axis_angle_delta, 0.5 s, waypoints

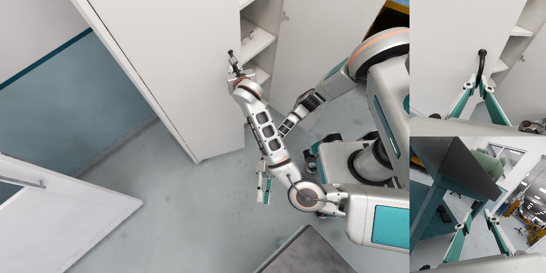R 577 169 661, 19 98 -2, 67 -11 74, 36. L 672 -296 1049, 15 -87 -46, -99 -17 0, 10. Camera 660 323 1689, 18 -44 -88, -98 -2 -19

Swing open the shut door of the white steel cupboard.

right position: -1.0 1.2 -2.3; rotation: 0.57 0.69 -0.45 17.9
left position: 0.1 9.8 -0.2; rotation: 0.65 0.38 0.66 0.6; gripper: 0.0
